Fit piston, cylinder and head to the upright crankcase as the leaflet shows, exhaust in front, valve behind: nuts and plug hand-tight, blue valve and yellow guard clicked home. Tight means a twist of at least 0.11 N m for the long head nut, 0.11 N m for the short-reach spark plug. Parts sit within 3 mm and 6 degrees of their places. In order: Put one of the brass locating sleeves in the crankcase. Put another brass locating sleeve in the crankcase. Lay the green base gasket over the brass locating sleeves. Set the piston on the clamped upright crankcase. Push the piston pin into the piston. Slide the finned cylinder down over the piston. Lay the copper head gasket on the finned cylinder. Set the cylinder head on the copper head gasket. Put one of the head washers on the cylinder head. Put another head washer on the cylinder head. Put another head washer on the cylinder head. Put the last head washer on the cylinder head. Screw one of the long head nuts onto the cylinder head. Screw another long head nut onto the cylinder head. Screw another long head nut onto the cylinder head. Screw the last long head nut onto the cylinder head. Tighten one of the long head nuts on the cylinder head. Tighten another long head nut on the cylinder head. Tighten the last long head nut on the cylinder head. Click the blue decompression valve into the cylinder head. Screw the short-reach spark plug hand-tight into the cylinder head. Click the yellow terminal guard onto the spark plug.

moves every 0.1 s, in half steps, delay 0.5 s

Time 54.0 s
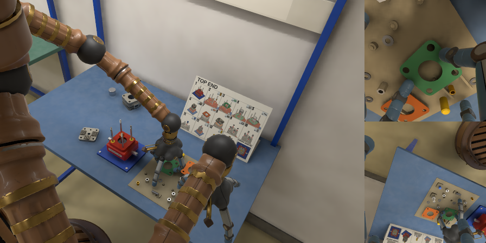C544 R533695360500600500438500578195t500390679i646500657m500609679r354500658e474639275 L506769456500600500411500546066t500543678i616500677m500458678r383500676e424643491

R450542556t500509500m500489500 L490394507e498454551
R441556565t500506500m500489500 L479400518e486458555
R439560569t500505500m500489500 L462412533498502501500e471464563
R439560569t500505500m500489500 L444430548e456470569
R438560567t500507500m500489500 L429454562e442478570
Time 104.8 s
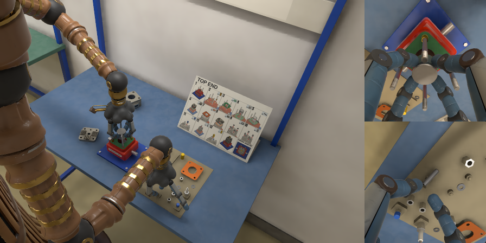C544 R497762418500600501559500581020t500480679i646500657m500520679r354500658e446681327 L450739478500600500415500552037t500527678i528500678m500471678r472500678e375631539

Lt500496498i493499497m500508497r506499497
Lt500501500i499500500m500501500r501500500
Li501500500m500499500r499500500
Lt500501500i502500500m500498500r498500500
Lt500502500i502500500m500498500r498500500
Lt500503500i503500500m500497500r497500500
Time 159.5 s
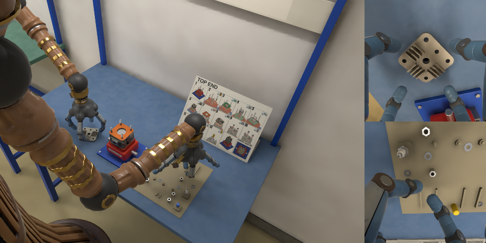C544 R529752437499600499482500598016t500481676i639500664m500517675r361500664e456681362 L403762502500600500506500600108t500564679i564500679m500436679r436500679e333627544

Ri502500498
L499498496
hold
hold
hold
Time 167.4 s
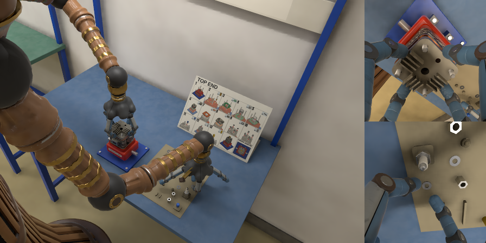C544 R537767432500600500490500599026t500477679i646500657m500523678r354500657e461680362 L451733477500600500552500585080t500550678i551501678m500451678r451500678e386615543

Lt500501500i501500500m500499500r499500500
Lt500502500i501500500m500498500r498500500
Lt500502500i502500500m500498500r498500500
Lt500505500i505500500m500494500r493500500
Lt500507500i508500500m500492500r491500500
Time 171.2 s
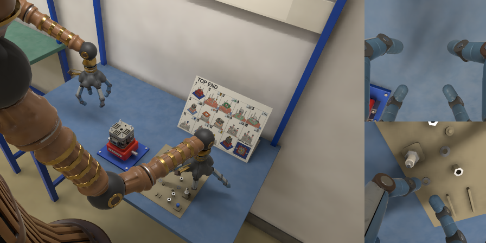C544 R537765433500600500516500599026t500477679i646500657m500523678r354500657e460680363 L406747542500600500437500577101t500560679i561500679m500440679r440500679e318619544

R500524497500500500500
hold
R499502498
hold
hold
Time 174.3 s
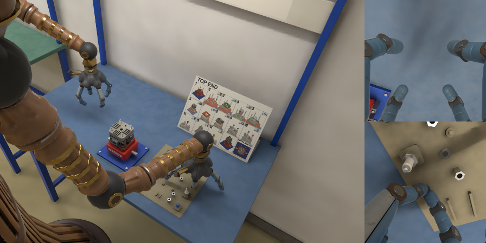C544 R536766433500600500516500599000t500492679i624500673m501509679r376500673e460680363 L406747542500600500437500577101t500560679i561500679m500440679r440500679e318619544

R414460535
R405474539
R402480539
R404482538
R405484539
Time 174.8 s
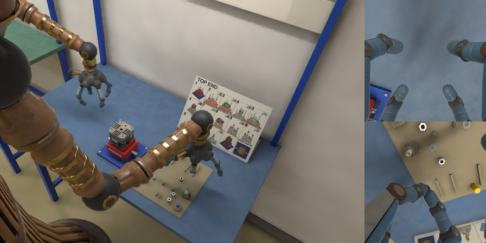C544 R531741435500600500516499599000t500492679i616500677m501509679r384500677e456681362 L406747542500600500437500577101t500560679i561500679m500440679r440500679e318619544

R405482539
R404482538
R404482538
R405482539
R405482539
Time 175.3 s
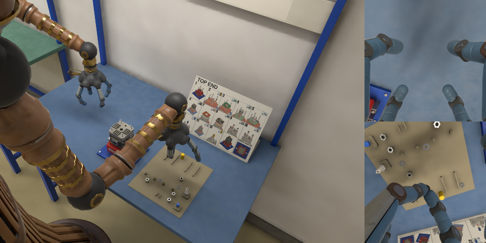C544 R506733446501600500516500599000t500492679i616500677m501509679r384500677e445684364 L406747542500600500437500577101t500560679i561500679m500440679r440500679e318619544

R405482537
R405480537
R405480539e518494521
R405482539
R408482537
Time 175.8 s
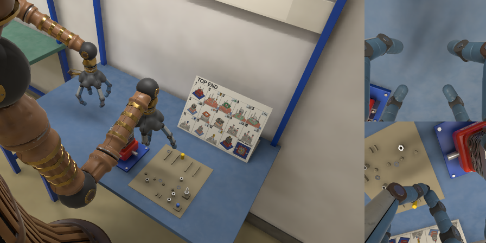C544 R480729458501600500516500599000t500492679i616500677m501509679r384500677e438685366 L406747542500600500437500577101t500560679i561500679m500440679r440500679e318619544

R413484534
R438502523
R468518511
R488514501 L499496496
R498504497
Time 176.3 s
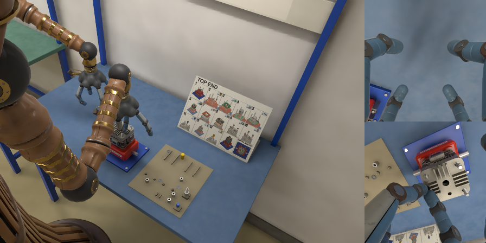C544 R453724469501600499517500599000t500492679i616500677m501509679r384500677e440684371 L406747542500600500437500577101t500560679i561500679m500440679r440500679e319619544

hold
hold
hold
R502500496
R504500495
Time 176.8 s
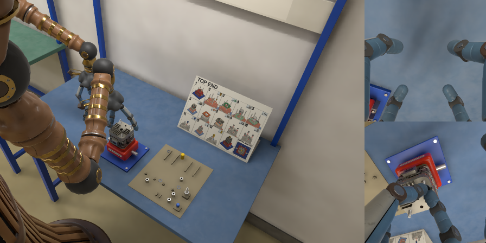C544 R439725475500600499516501599000t500492679i616500677m501509679r384500677e441683375 L406747542500600500437500577101t500560679i561500679m500440679r440500679e319619544

hold
R501502494
R499504496
R499506496
R499506496
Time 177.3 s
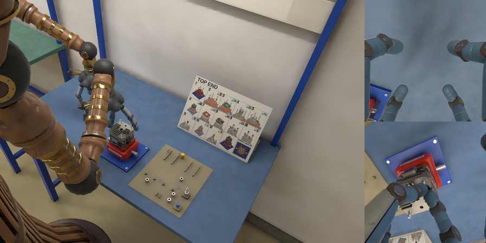C544 R440725475500600500516500599000t500492679i616500677m501509679r384500677e440683375 L406747542500600500437500577101t500560679i561500679m500440679r440500679e318619544

R500504497
R500504497
R500504497
hold
R500500497
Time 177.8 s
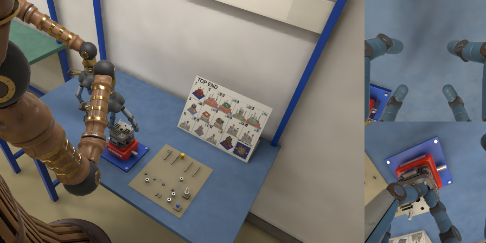C544 R440726475500600500516500599000t500492679i616500677m501509679r384500677e440683374 L406747542500600500437500577101t500560679i561500679m500440679r440500679e318619544

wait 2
Rt500507496i503500499m499489494r497500499
Rt500498498i514500492m499499497r486500492
Rt500488500i524500485m499510499r483500490
Rt500485501i522500486m499514500r479500487
Rt500488501i515500490m500514502r480500486
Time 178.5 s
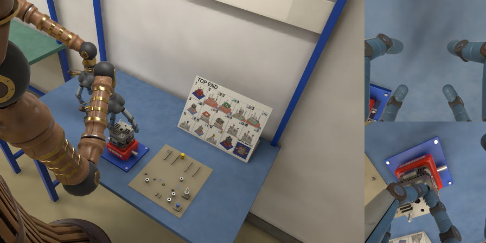C544 R440727475500600500516500599000t500492679i616500677m501509679r384500677e440683374 L406747542500600500437500577101t500560679i561500679m500440679r440500679e318619544

Rt500495500i509500493r487500490
Rm500503501
Ri503500497
hold
hold
R499474496
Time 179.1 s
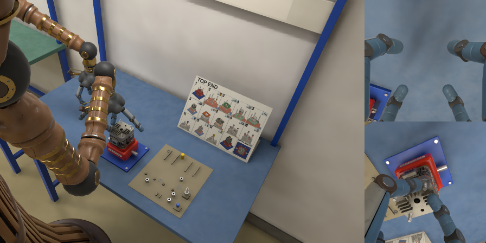C544 R440727475500600500516500599022t500478679i641500662m500520678r360500663e440683374 L406747542500600500437500577101t500560679i561500679m500440679r440500679e318619544

R507452493
R532464476500502500500
R559492459500504500500
R572520450500504500500
R576538448500506500500
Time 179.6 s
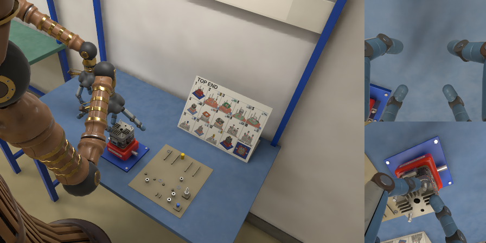C544 R440727475500600500516500599026t500477679i646500658m500523679r354500658e440683374 L406747542500600500437500577101t500560679i561500679m500440679r440500679e318619544

R576546448499506498500
R577548449499504498500
R577548449499504498500
R578548448499506498500
R578548448499506498500
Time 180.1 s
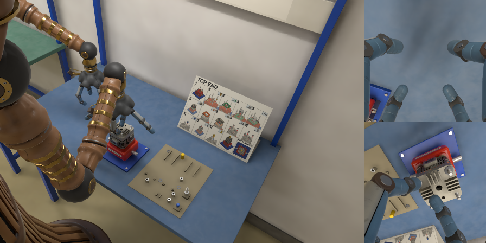C544 R453724467499600501519500598026t500477679i646500657m500523679r354500658e437684369 L406747542500600500437500577101t500560679i561500679m500440679r440500679e318619544

R577548449500506497500
R577546449500506497500
R574546449
R569548452499504498500
R561552458500506497500
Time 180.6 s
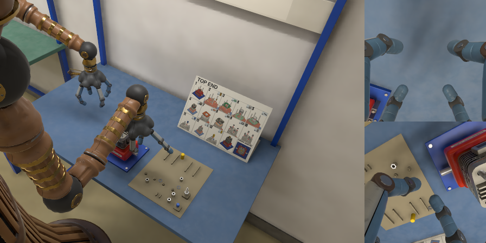C544 R474737453499600500524500597026t500477679i646500657m500523679r354500658e429686362 L406747542500600500437500577101t500560679i561500679m500440679r440500679e318619544

R542556472
R518558484
R504550492
R499540496500500500500
R499522498
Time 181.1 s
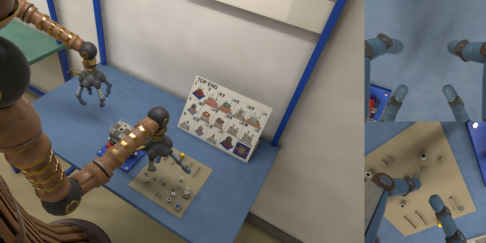C544 R494751441499600500528501596026t500477679i646500657m500523679r354500658e429686360 L406747542500600500437500577101t500560679i561500679m500440679r440500679e318619544

hold
R499500498
hold
R500502497
R500512500
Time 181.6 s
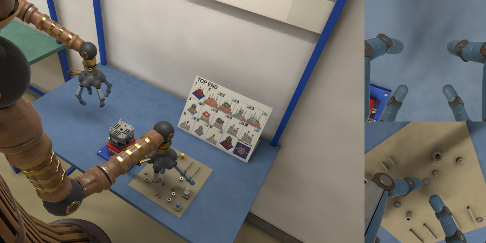C544 R498763438499600500529501596026t500477679i646500657m500523679r354500658e430686360 L406747542500600500437500577101t500560679i561500679m500440679r440500679e318619544

R500524500
R500528500
R502524499502500499500
R500514497
hold
hold
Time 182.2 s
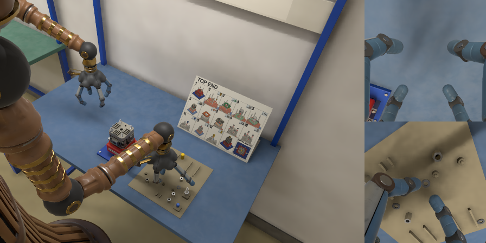C544 R499766438500600500529500596026t500477679i646500657m500523679r354500658e431686360 L406747542500600500437500577101t500560679i561500679m500440679r440500679e318619544

Rt500502500m500497500
Rt500504500m500495500
Rt500504500
Rt500504500m500495500
Rt500504500m500495500
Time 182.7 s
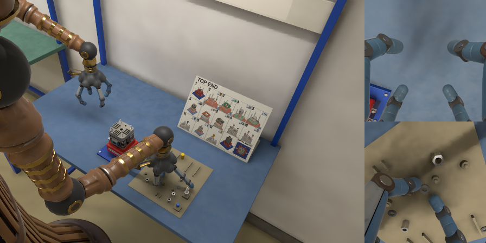C544 R499771439500600500529500596026t500477679i646500657m500522679r354500658e431686360 L406747542500600500437500577101t500560679i561500679m500440679r440500679e318619544

Rt500504500m500495500
R498500497t500504500m500495500
Rt500504500m500495500
Rt500504500m500495500
Rt500505500m500495500
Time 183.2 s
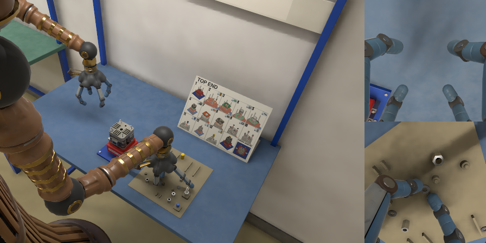C544 R499771439500600500529500596016t500481679i646500657m500517679r354500658e431686360 L406747542500600500437500577101t500560679i561500679m500440679r440500679e318619544

R500500497t500505500m500496500
Rt500505500
Rt500502499m500496498
Rt500504496i496500504m500492495r504500503
Rt500507495i492500506m500487492r507500506
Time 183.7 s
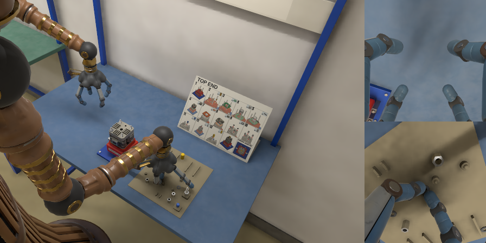C544 R498771439500600500529500596002t500488679i646500657m500510679r354500658e431686360 L406747542500600500437500577101t500560679i561500679m500440679r440500679e318619544

Rt500508495r508500506
Ri492500506r508500506
Ri492500506r508500506
Ri492500505r508500505
Ri492500505r508500505
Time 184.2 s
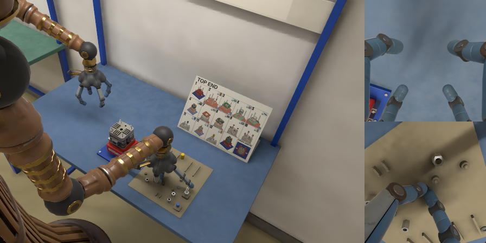C544 R498771438500600500529500596000t500490679i646500658m500508679r355500658e431686360 L406747542500600500437500577101t500560679i561500679m500440679r440500679e318619544

Ri492500505r508500505
Ri492500505r508500505
R500496497i491500505r509500505
R500478497i491500504r509500504
R499454498
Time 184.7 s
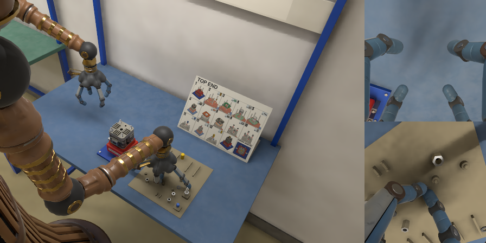C544 R499771439500600500529500596000t500490679i634500667m500507679r366500667e431686360 L406747542500600500437500577101t500560679i561500679m500440679r440500679e318619544

R496428501i496500502r504500502
R488410504
R466412517
R443424534
R427434543
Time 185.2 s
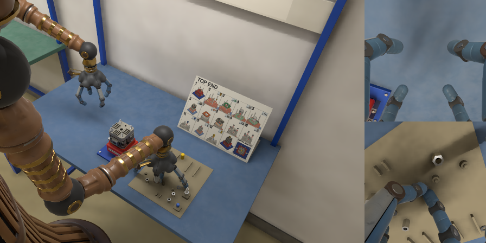C544 R499769438500600500529500596000t500490679i620500675m501507679r380500675e431686360 L406747542500600500437500577101t500560679i561500679m500440679r440500679e318619544

R422440546
R419444549
R419446549
R418446547
R420446546
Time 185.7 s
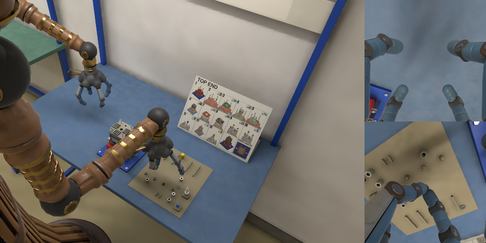C544 R491748443500600501529499596000t500490679i616500677m501507679r384500677e428686359 L406747542500600500437500577101t500560679i561500679m500440679r440500679e318619544

R420444546
R425450542
R446476532
R470502517
R486508505
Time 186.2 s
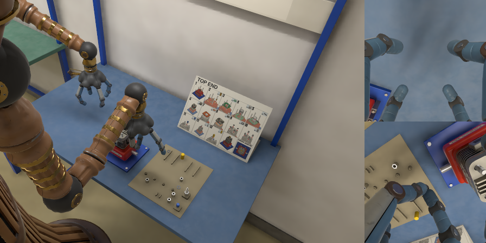C544 R470732456501600500529500596000t500490679i616500677m501507679r384500677e430686363 L406747542500600500437500577101t500560679i561500679m500440679r440500679e318619544

hold
hold
hold
R500500497
R502502499
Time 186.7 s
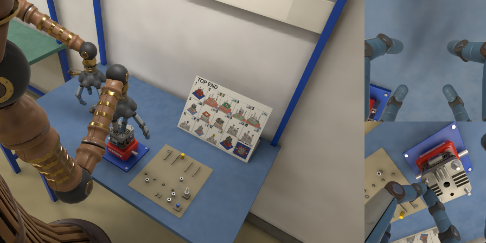C544 R453724467501600500529500596000t500490679i616500677m501507679r384500677e435685368 L406747542500600500437500577101t500560679i561500679m500440679r440500679e318619544

R500504497
R500506497
R499508496
R499506496
R500504497
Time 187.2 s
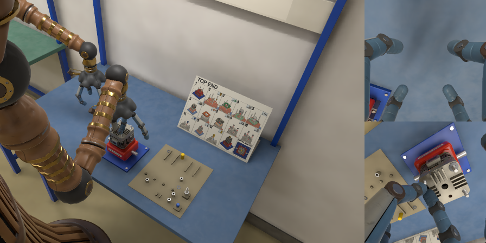C544 R453724467500600500529500596000t500490679i616500677m501507679r384500677e435685368 L406747542500600500437500577101t500560679i561500679m500440679r440500679e318619544

R500504497
R500506497
hold
hold
hold
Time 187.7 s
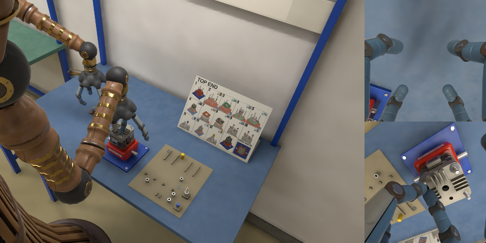C544 R453726467500600500529500596000t500490679i616500677m501507679r384500677e435685368 L406747542500600500437500577101t500560679i561500679m500440679r440500679e318619544

hold
Rt500506496i503500499m499490494r498500499
Rt500499498i514500493m499500497r486500493
Rt500490499i524500486m499512499r476500486
Rt500488500i522500486m499516500r478500486
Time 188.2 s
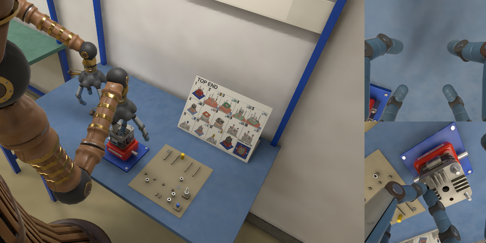C544 R453727467500600500529500596000t500490679i616500677m501507679r384500677e434685368 L406747542500600500437500577101t500560679i561500679m500440679r440500679e318619544

Ri517500487r483500487
Rt500495501i508500493
R498500497i505500496m500503501
Ri504500496
Ri503500497r499500499
hold
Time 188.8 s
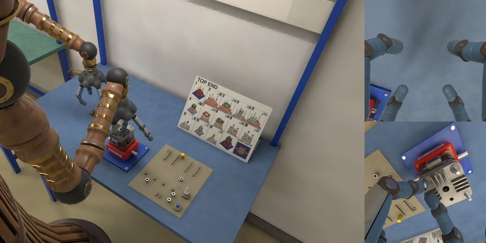C544 R453727467500600500529500596013t500482678i637500665m500515677r363500666e434685368 L406747542500600500437500577101t500560679i561500679m500440679r440500679e318619544

hold
R507474493
R519458486500496500500
R546486471500490500500
R573526457500484500500
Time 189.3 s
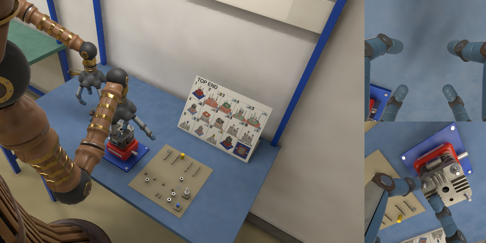C544 R453727467500600500529500596026t500477679i646500658m500523679r355500658e434685368 L406747542500600500437500577101t500560679i561500679m500440679r440500679e318619544

R585546450500480500500
R585548450500480500500
R582550450499482498500
R584550452500482497500
R585550450500482497500
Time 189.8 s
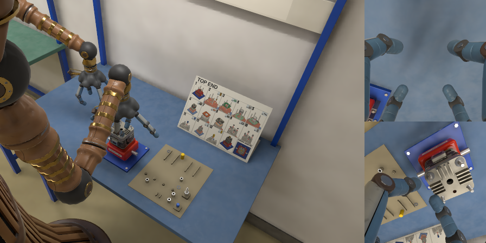C544 R458723464500600500525500597026t500477679i646500657m500523679r354500658e435685367 L406747542500600500437500577101t500560679i561500679m500440679r440500679e318619544

R584548449499482498500
R582548450499482498500
R584548452500482497500
R585550450502482499500
R584548452502482499500
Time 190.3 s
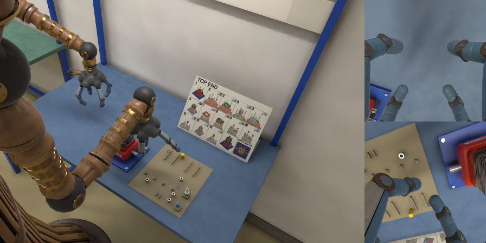C544 R481737451499600500507500600026t500477679i646500657m500523679r354500658e431686362 L406747542500600500437500577101t500560679i561500679m500440679r440500679e318619544

R580546454500482497500
R573546457500484497500
R546546471500490497500
R518540487
R499524496
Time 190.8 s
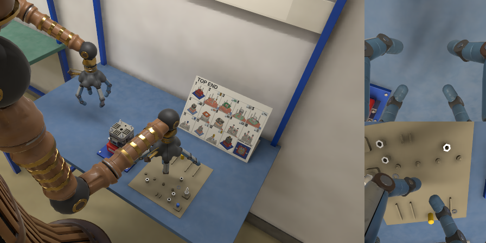C544 R502749440499600500491500600026t500477679i646500657m500523679r354500658e435686361 L406747542500600500437500577101t500560679i561500679m500440679r440500679e318619544

hold
hold
hold
R500512500
R501524502
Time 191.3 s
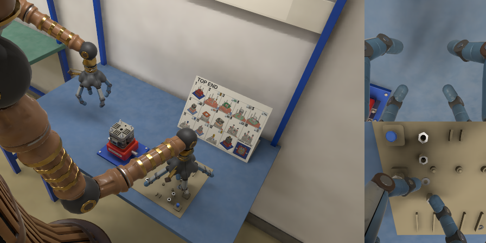C544 R520764430499600500477500597026t500477679i646500657m500523679r354500658e442685361 L406747542500600500437500577101t500560679i561500679m500440679r440500679e318619544

R501528502
R500526500
R499514498
hold
R499500496
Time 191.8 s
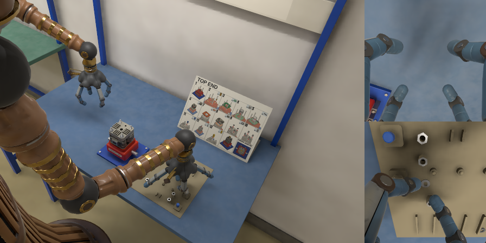C544 R520766430500600500478500597026t500477679i646500657m500523679r354500658e441685361 L406747542500600500437500577101t500560679i561500679m500440679r440500679e318619544

hold
Rt500502500m500497500
Rt500505500m500495500
hold
Rt500505500m500495500
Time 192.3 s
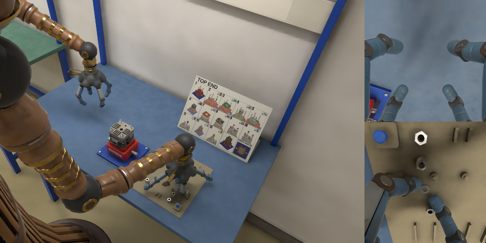C544 R520771431500600500478500597026t500477679i646500657m500523679r354500658e442685362 L406747542500600500437500577101t500560679i561500679m500440679r440500679e318619544

Rt500505500m500495500
Rm500495500
Rt500505500m500495500
Rt500505500m500495500
Rt500505500m500495500
